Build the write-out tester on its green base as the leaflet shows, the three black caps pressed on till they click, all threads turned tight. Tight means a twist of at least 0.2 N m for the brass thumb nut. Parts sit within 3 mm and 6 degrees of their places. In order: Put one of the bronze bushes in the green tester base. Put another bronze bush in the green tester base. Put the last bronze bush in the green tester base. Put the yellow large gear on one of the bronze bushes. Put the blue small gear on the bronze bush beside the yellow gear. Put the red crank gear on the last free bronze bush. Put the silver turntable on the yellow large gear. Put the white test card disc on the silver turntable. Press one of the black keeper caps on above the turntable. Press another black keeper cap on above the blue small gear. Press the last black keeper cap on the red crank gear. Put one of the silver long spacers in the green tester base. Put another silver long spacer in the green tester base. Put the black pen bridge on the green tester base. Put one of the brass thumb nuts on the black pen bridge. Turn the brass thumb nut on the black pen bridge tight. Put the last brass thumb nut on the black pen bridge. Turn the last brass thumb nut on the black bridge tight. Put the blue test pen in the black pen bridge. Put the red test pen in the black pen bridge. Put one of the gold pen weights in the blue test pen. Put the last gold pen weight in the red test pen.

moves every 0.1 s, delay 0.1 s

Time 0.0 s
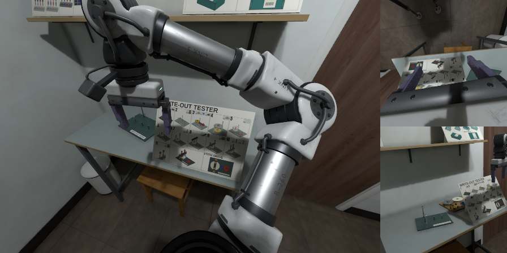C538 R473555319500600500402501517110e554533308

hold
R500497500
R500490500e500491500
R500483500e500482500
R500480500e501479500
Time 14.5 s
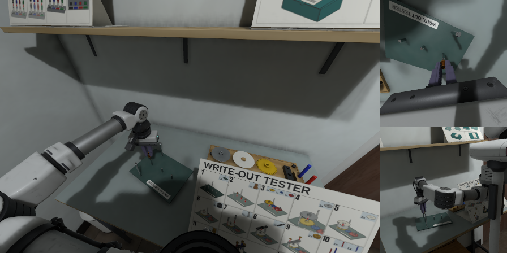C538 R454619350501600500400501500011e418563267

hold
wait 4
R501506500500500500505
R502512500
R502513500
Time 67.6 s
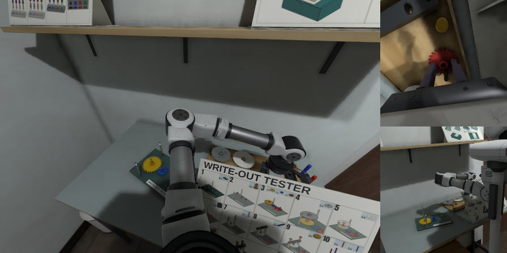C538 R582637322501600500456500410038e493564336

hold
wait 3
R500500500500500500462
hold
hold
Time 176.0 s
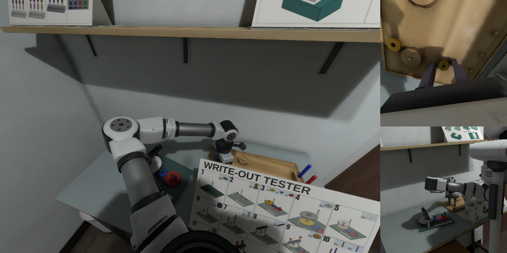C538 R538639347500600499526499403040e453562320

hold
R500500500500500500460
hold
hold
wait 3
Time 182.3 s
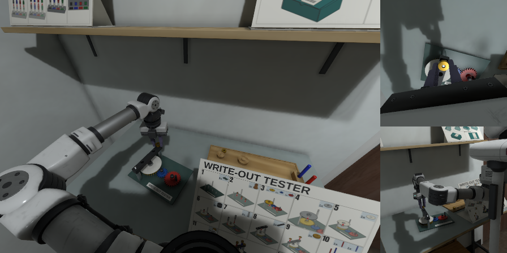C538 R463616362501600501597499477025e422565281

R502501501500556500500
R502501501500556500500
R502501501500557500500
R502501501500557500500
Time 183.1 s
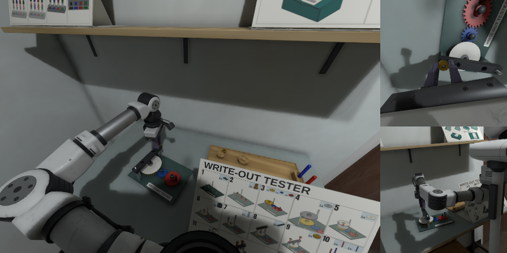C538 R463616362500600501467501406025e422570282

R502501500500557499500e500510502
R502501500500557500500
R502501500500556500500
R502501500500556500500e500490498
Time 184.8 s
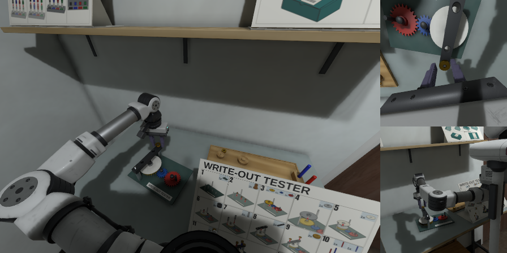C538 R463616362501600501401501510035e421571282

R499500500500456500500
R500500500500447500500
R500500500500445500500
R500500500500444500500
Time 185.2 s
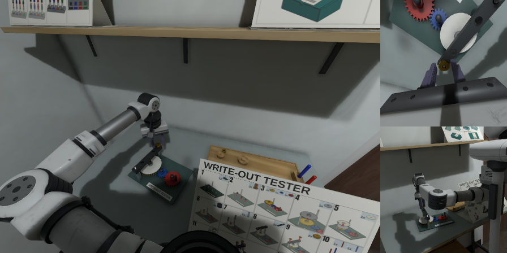C538 R463616362501600501414501449035e422568282

R500500500500444499500
R500500500500445499500
R500500500500445500500
R500500500500445500500
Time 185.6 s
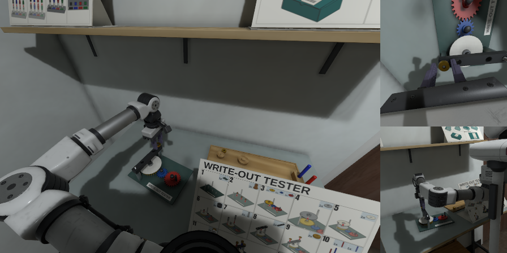C538 R463616362501600501481501402035e422564281

R500500500500445500500
R500500500500444500500
R500500500500444500500
R500500500500445500500
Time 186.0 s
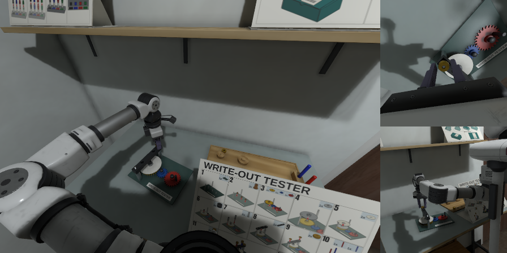C538 R463616362501600500561500420035e423560281

R500499500500445500500
R500500500501444500500
R500500500501444500500
R499500499500445500500
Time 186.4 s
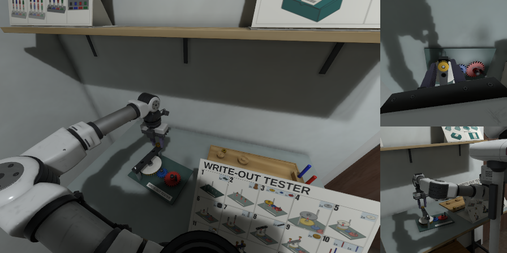C538 R463616362501600501600499492035e424555280

R499499500500445500500
R500500500500444499500
R500500500500444499500e503491499
R500500500500445500500e499503500
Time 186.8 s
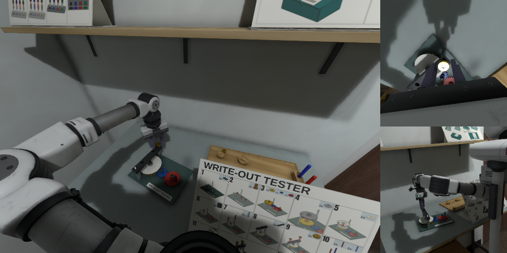C538 R463616362501600500573499569035e425550279

R500500500500445500500
R500500500500445500500e500500500
R500499500500445500500e499504501
R500500500500444500500
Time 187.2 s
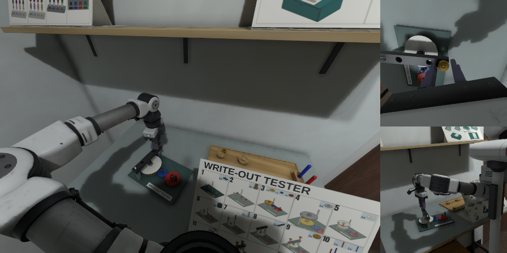C538 R463616362501600501498499600035e425551279

R500500500500448500466
R500500500500468500500
R500500500500489500500
hold
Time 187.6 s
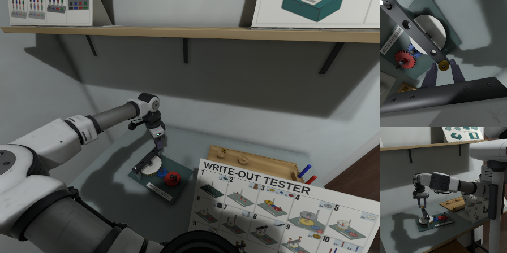C538 R463616362501600501442500581026e426548279

R500500500500504500500
R500500500500524500500
R500500500500545500500
R500500500500554500500
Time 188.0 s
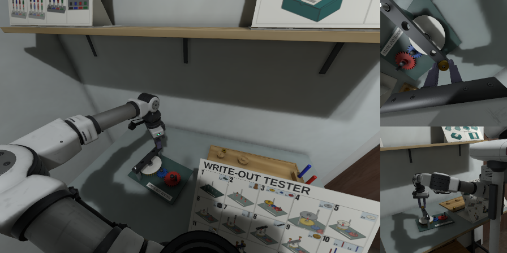C538 R463616362501600501463500593025e425550279

R500500500500556500500
R500500500500556500500e495517501
R501500500500556500500
R501500500500556500500
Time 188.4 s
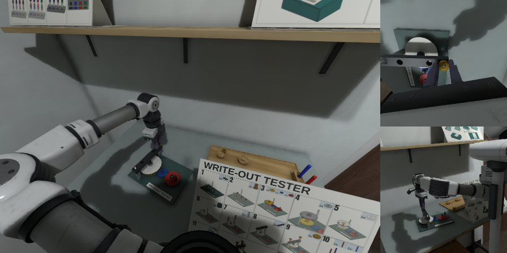C538 R463616362501600501545499589025e423556280

R501500500500556500500
R501500500500556500500
R501500500500557500500
R501500500500557500500
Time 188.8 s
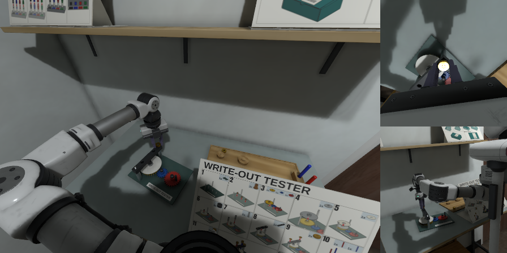C538 R463616362501600500597499526025e422561280

R501500500500556500500
R501500500500556500500
R501501500501556500500
R501500500501556500500
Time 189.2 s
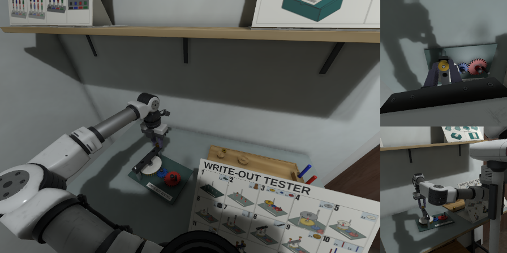C538 R463616362501600500583499444025e422565281

R501500500500557500500
R501500500500557501500
R501500500500556500500e500510503
R501500500500556500500
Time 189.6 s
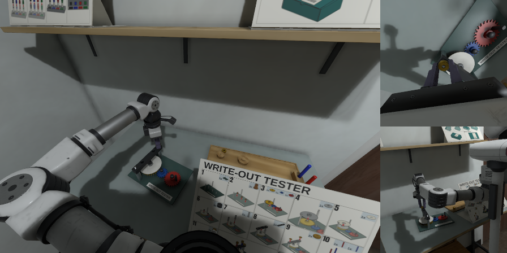C538 R463616362501600501513500401025e422569282

R501500500500556500500
R501501500500557500500
R501501500500557500500
R501501500500556500500
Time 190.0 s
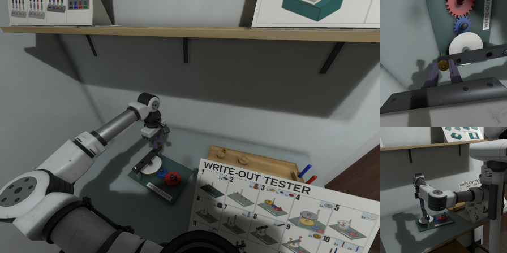C538 R463616362501600501434501425025e421571282

R501501500500556500500
R501501500500556500500
R501501500500553500500
R501501500500533500500
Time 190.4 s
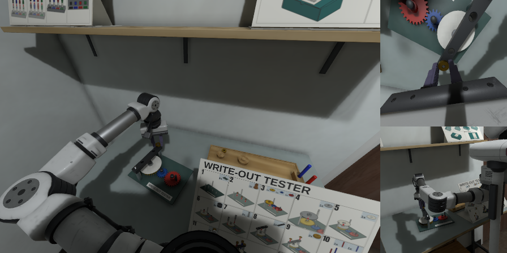C538 R463616362501600501400501498025e421573282

R501500500500512500500
hold
hold
R501500500500499500510
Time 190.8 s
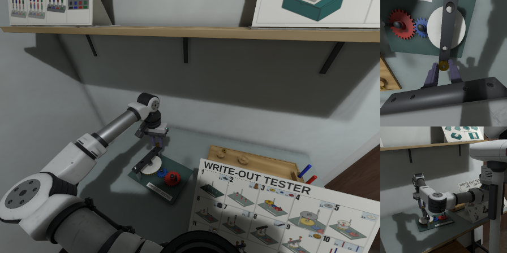C538 R463616362501600501402501518025e421573282

R501500500500499500509
hold
hold
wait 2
R500501500500496500500
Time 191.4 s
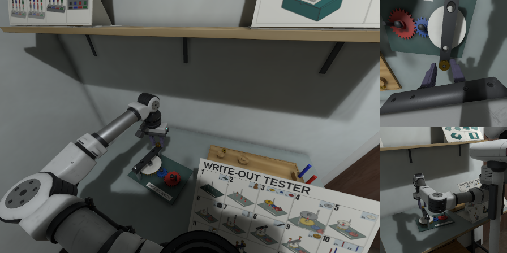C538 R463616362501600501402501518034e421573283

R500501500500476500500
R500500500500455500500e500499500
R500500500500446500500
R500500500500444500500
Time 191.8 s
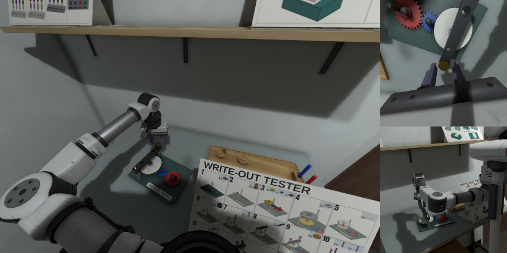C538 R463616362501600501404501473034e421573283

R499500500500444500500
R500500500500444500500
R500500500500444499500
R500500500500444499500
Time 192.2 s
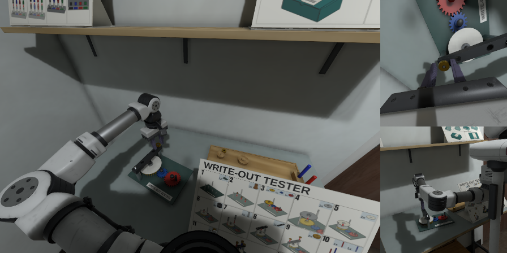C538 R463617362501600500456501410034e421570282

R499500500500444500500
R500500500500444500500
R501499500500444500500
R500499500500444500500
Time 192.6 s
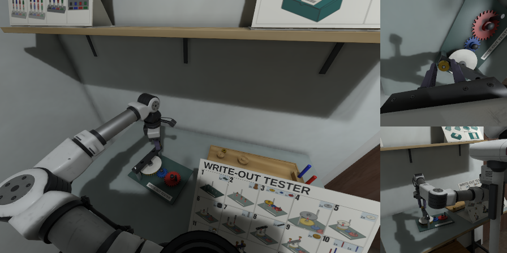C538 R463617362501600500538500408034e422567281

R500500500500443500500e500495498
R500500500500443500500
R500500500500444500500
R500500500500444500500
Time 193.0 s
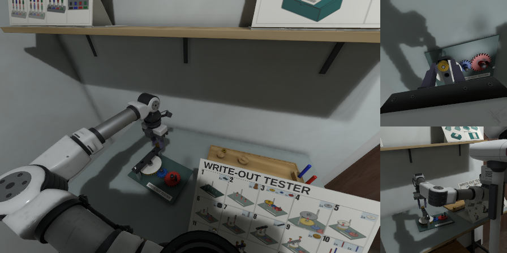C538 R463616362501600500595499468034e422563281

R500500500500444500500
R500500500500444500500
R500500500501444500500
R500500500500444500500
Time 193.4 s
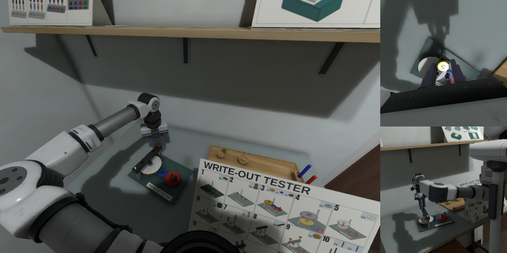C538 R463616362501600500587499550034e423559280

R500500500500444500500e502491499
R500500500500444500500
R500500500500444500500
R499499500500444500500
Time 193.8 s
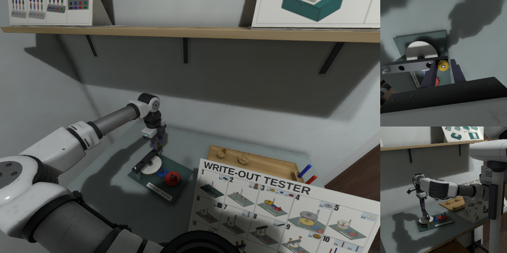C538 R463616362501600501520499598034e424554280

R500499500500444500500
R500500500500447500466
R500500500500467500500
hold
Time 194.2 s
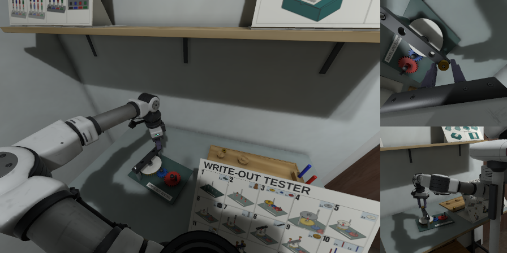C538 R463616362500600501445500583033e426548280

hold
R500500500500504500500
R500500500500523500500
R500500500500545500500e494515500
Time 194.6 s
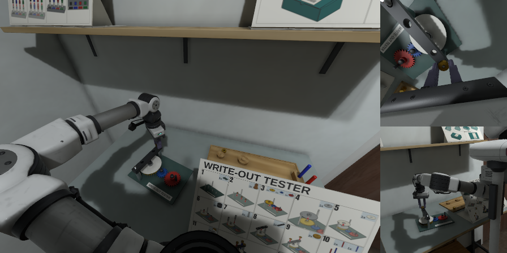C538 R463616362500600500447500585024e425549280

R500500500500555500500
R500500500500556500500
R500500500500556500500
R500500500500556500500
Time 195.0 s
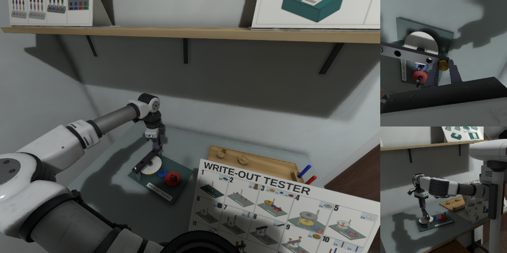C538 R463617362501600501525499597024e423556280

R501500500500556500500
R501500500500556500500
R501500500500556500500
R501500500500556500500e498514502
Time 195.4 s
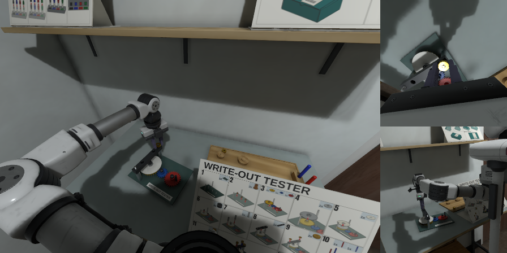C538 R463617362501600501589499545024e422560280

R501500500500556500500
R501500500500557500500
R501500500500557500500
R501500500500556500500
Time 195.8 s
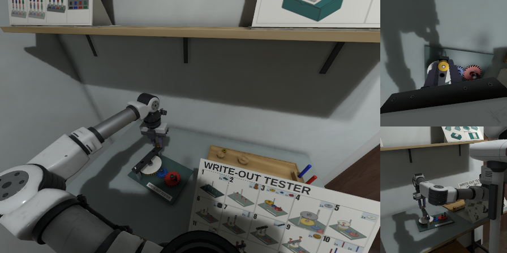C538 R463616362501600501593499463024e422565281

R501500500500556500500
R501500500500557500500
R501500500500557500500
R501500500500556500500
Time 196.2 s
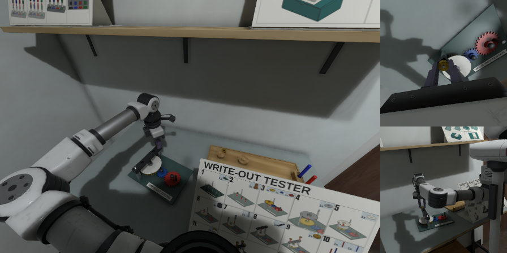C538 R463616362501600500533500406024e421568281

R501500500500556500500
R501500500500556500500
R501500500500556500500
R501500500500557500500
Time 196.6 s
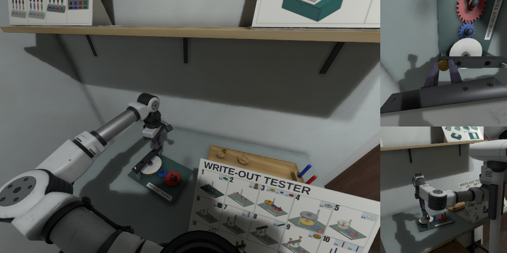C538 R463616362501600500452501412024e421571282

R501500500500557500500
R501500500500556500500
R501500500500556500500e500510502
R501500500500552500500
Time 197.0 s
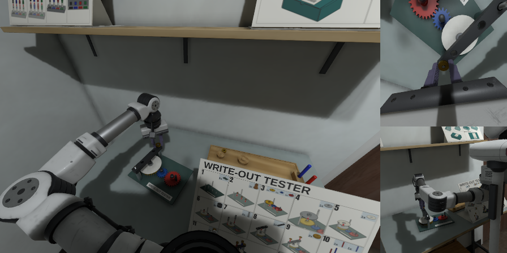C538 R463616362501600500402501478024e421574283

R501500500500533500500
R501500500500512500500
hold
hold
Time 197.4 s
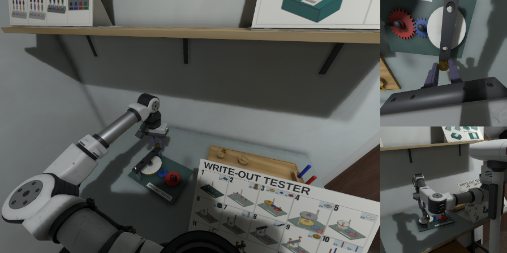C538 R463617362501600500402501518024e421575283

R501500500500500500510
hold
hold
hold
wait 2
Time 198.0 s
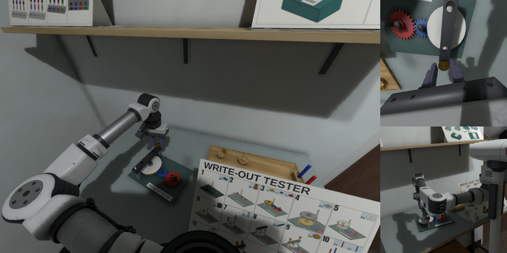C538 R463617362501600500402501519034e421575283

R500500500500487500500
R500500500500464500500
R500500500500449500500
R500500500500444500500
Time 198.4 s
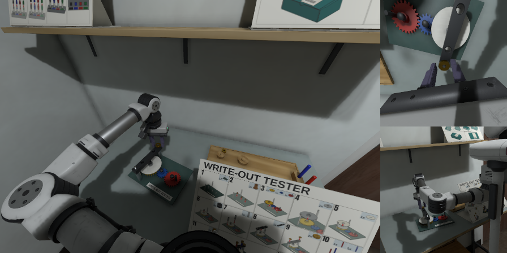C538 R463617362501600500401501484034e421574283

R500500500500444500500
R499500500500444500500
R499500500501444500500
R500500500501444500500
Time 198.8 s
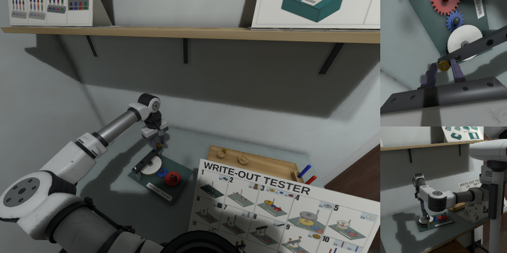C538 R463617362501600500447501415034e421571282

R500500500500444500500
R500500500500444499500
R500500500500443499500
R500500500500443500500
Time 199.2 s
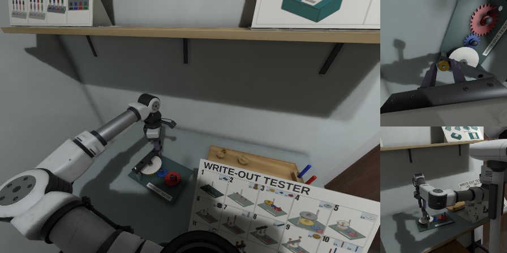C538 R463617362501600501528500404034e421568281

R500500500500444500500
R501500500500444500500
R500500500500444500500
R500500500500444500500
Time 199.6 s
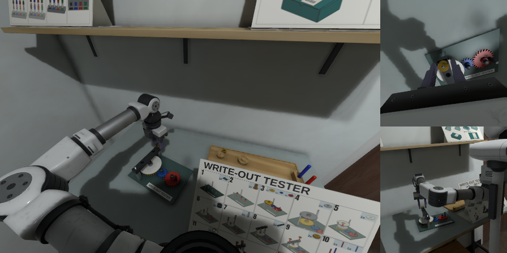C538 R463617362501600500591500458034e422564281

R500500500500444500500e500496498
R500500500500444500500
R500500500500444500500
R499499500500444500500
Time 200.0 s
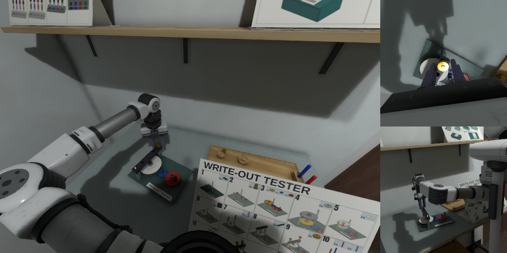C538 R463617362501600500592499540034e422561281

R500499500500444500500
R500500500500444500500
R500500500501444500500
R500500500500444500500
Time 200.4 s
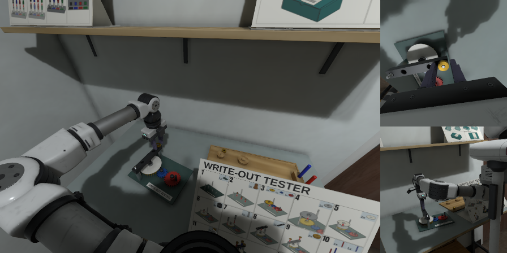C538 R463617362501600500530499595034e423555280

R500500500500444500500
R500500500500443500500
R499500500500456500466
R500500500500479500500
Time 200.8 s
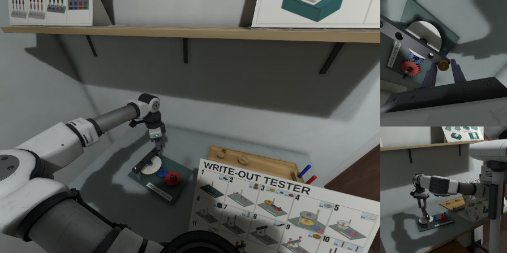C538 R463617362501600501450500587034e425549280

hold
hold
hold
hold
R500500500500513500500
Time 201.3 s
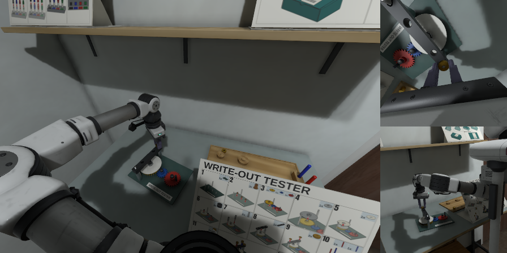C538 R463617362500600500442500581025e426549280

R500500500500535500500
R500500500500551500500e495516501
R500500500500556500500
R501500500500556500500
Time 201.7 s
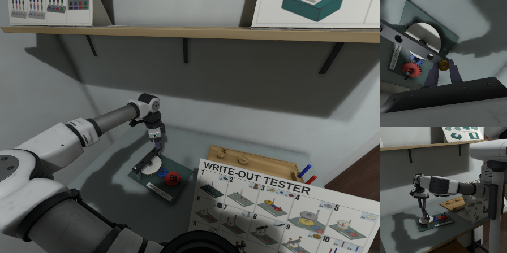C538 R463617362501600501494499600025e424554280

R501500500500556500500
R501500500500556500500
R501500500500556500500
R501500500500556500500
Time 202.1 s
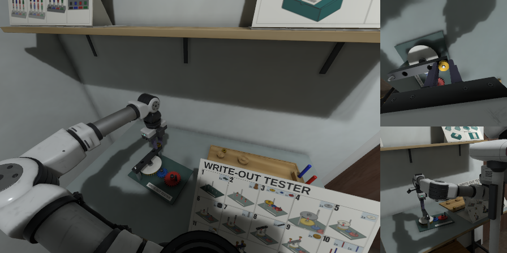C538 R463617362501600501570499571025e423559280

R501500500500557500500
R501500500500557500500e498513502
R501500500500556500500
R501500500500556500500
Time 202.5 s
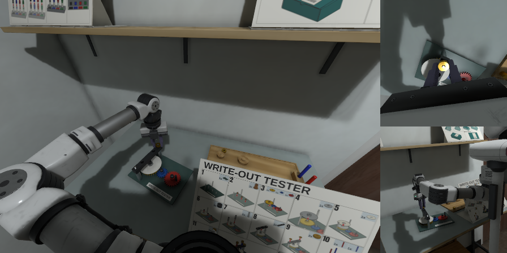C538 R463617362501600501600499494025e422564281

R501500500500556501500
R501500500500556501500
R501500500500557500500
R501500500500557500500
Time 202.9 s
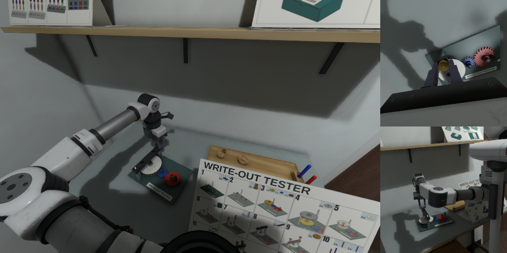C538 R463617362501600501562500421025e422567281

R501500500500556500500
R501500500500556500500
R501500500500556500500
R501500500500557500500e500509502
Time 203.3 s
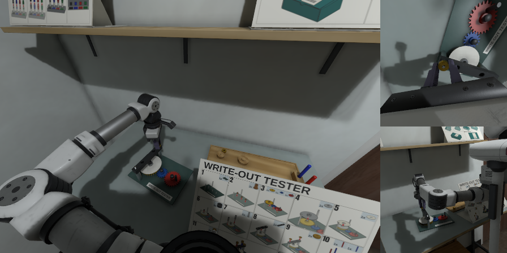C538 R463617362501600501482501402025e421570282

R501500500500557500500
R501500500500556500500
R501500500500556500500
R501500500500556500500
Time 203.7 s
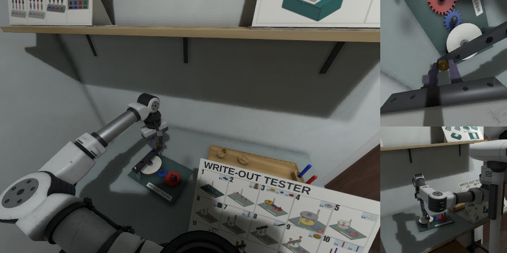C538 R463617362501600501414501449025e421573282

R501500500500556500500
R501500500500544500500
R501500500500521500500
R501500500500506500500
